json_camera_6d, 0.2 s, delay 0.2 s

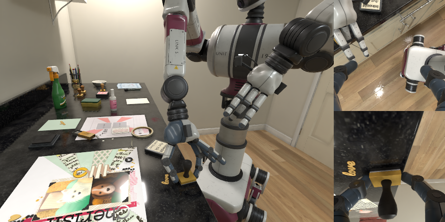R 55 170 461, 15 98 -9, 94 -11 33, 43, tips 0 -36 146, 23 103 128, 0 25 149, -23 104 127. L 208 -4 511, -47 73 50, 43 -31 85, 96, tips 0 58 145, 23 -100 131, 0 -57 146, -23 -100 131. Camera 341, 4 -93 -36
{"right": {"position": [0.055, 0.170, 0.461], "rotation": [-0.314, 0.136, 0.940, 0.937, -0.115, 0.330], "gripper": 0.043, "thumb": [0.000, -0.036, 0.146], "index": [0.023, 0.103, 0.128], "middle": [0.000, 0.025, 0.149], "ring": [-0.023, 0.104, 0.127]}, "left": {"position": [0.208, -0.004, 0.511], "rotation": [-0.770, -0.616, 0.168, 0.430, -0.306, 0.849], "gripper": 0.096, "thumb": [0.000, 0.058, 0.145], "index": [0.023, -0.100, 0.131], "middle": [0.000, -0.057, 0.146], "ring": [-0.023, -0.100, 0.131]}}

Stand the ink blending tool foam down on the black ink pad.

{"right": {"position": [0.056, 0.150, 0.453], "rotation": [-0.312, 0.133, 0.941, 0.937, -0.123, 0.328], "gripper": 0.026, "thumb": [0.000, -0.031, 0.146], "index": [0.023, 0.103, 0.129], "middle": [0.000, 0.019, 0.148], "ring": [-0.023, 0.104, 0.128]}, "left": {"position": [0.208, -0.004, 0.511], "rotation": [-0.770, -0.616, 0.168, 0.430, -0.306, 0.849], "gripper": 0.096, "thumb": [0.000, 0.058, 0.145], "index": [0.023, -0.103, 0.129], "middle": [0.000, -0.056, 0.147], "ring": [-0.023, -0.102, 0.129]}}
